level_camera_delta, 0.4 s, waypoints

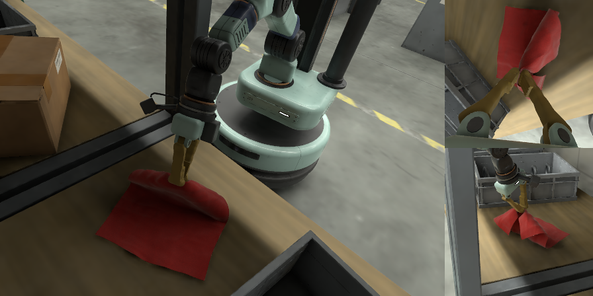R -22 406 358, -15 90 -40, 31 43 85, 2. Camera 510, 10 67 74, 99 -15 0

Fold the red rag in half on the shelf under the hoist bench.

R485550465499500500498
